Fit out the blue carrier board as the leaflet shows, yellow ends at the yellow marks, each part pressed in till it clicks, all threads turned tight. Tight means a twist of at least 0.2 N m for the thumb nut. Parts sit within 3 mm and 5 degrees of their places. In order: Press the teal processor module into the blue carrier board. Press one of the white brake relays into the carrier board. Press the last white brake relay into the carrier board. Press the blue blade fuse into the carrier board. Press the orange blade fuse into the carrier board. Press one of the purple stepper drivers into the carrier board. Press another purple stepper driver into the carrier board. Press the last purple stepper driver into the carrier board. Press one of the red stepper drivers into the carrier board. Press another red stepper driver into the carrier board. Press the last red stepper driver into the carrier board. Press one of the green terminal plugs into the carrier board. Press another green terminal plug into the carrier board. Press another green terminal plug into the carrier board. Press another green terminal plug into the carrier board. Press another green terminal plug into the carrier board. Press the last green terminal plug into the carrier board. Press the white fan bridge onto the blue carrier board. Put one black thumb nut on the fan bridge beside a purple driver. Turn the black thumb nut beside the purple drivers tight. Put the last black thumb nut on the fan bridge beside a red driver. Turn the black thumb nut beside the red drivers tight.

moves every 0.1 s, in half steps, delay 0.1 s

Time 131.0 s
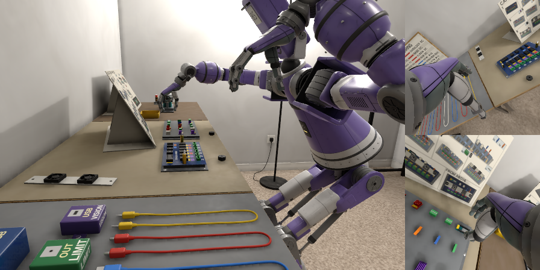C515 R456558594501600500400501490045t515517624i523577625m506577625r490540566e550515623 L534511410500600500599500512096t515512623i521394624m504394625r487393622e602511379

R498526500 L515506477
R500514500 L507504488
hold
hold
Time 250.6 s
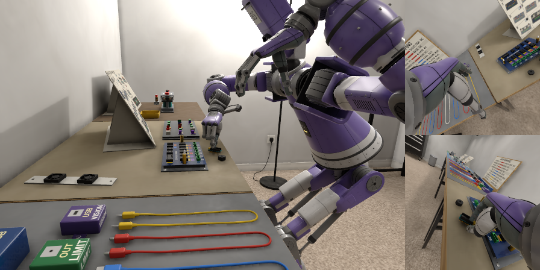C515 R511572483494595468465468412002t515534623i517557624m507545563r490543556e518525595 L536514407500600500600500508096t515512623i521394624m504394625r487393622e609514380

R504504502492534504500 L487542551500534500500
R504504500492532504500 L485546555500536500500
R504504500492530502500 L487548559502538500500
R504502500496518502500 L487546557502538500500
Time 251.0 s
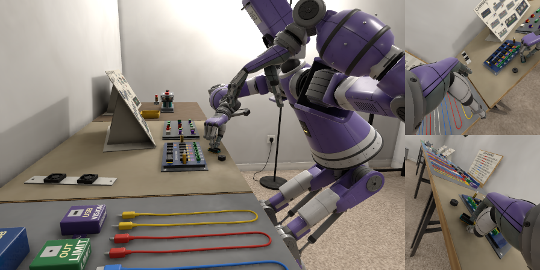C515 R511573483484592465446462425002t515534623i516557623m507545563r490543556e521537594 L534523418500600499599500484096t515512623i521394624m504394625r487393622e610515380

R502502500 L487546557502538500500
L485548557500540500500
Rt500499500 L485546557500540500500
L487546559502538500500
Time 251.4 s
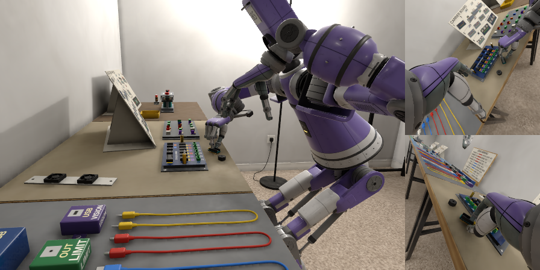C515 R512573483481592465442461428001t515534623i516557623m507545563r490543556e522541593 L531533431500600499590499456096t515512623i521394624m504394625r487393622e608514380

Ri501500501 L487548559502538500500
Rt500498501 L487548557502538502500
L485546557502538502500
L485548557500538500500
